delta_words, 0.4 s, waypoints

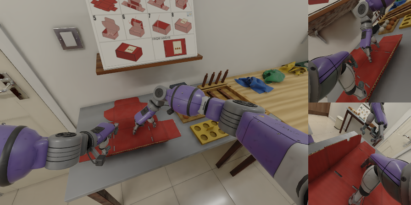R -53 517 366, -1 100 1, -92 -1 -38, 69, tips 15 -11 122, 15 102 125, 6 44 74, -10 40 66. L -173 451 260, 2 99 14, -22 14 -96, 30, tips 16 -16 107, 16 -78 107, 6 -44 74, -10 -40 66. Base. Head -15 42. Camera 530, 0 67 74, 100 0 0

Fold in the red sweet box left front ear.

R right 4 down 18 near 4 tipright 2 close 15t504504501i502490502m500500500r500500500 L left 14 down 1 near 23 cw 17 tipright 1 close 1t499500500i500501500m500500500r500500499 B500500500
